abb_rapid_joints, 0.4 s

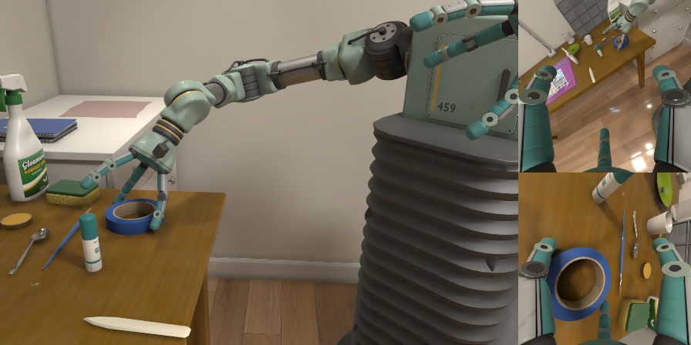R joints 48 66 -52 102 -146 62 -101, 602 -417 51, 70 4 -71, 40 -85 35, 142, tips 0 -82 147, 71 41 147, -71 41 146. L joints 82 44 -35 142 -123 99 -76, 392 78 340, 48 -68 -55, -80 -60 4, 142, tips 0 82 147, 71 -41 147, -71 -41 147. Torso joints 244. Camera 925 334 417, -63 -69 -36, -74 67 1
T_ROB_R: MoveAbsJ [48.4,66.2,-52.4,102.3,-146.3,62.1,-101.1], vmax, fine, tool0;
T_ROB_R: g_MoveTo 142.1;
T_ROB_R: Set_thumb [0.0,-82.3,146.7];
T_ROB_R: Set_index [70.8,40.8,146.6];
T_ROB_R: Set_middle [-70.5,40.7,146.2];
T_ROB_L: MoveAbsJ [81.9,44.4,-35.3,141.7,-122.9,98.9,-75.9], vmax, fine, tool0;
T_ROB_L: g_MoveTo 142.1;
T_ROB_L: Set_thumb [0.0,82.0,146.6];
T_ROB_L: Set_index [71.1,-41.1,146.5];
T_ROB_L: Set_middle [-71.1,-41.0,146.5];
Set_torso [243.9];

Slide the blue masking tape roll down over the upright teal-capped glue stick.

T_ROB_R: MoveAbsJ [48.0,66.0,-52.5,102.0,-146.6,61.5,-100.8], vmax, fine, tool0;
T_ROB_R: Set_thumb [0.0,-77.8,146.7];
T_ROB_R: Set_index [67.4,38.8,146.6];
T_ROB_R: Set_middle [-66.6,38.2,146.2];
